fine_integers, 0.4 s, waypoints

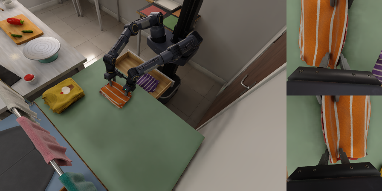R 732 -89 819, 17 15 -97, 98 9 18, 33. L 716 64 819, 19 -11 -97, -98 -13 -18, 33. Base. Camera 1110 486 1747, -43 -29 -86, -65 75 7
73248,-8922,81936,20721,23025,3549,3282,71635,6393,81948,-23046,20441,-3430,3294,0,0,0

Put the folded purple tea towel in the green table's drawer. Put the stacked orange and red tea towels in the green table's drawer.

73702,-8870,81868,20648,22972,3710,1948,72026,6412,81803,-22960,20370,-3670,1955,0,-3,0
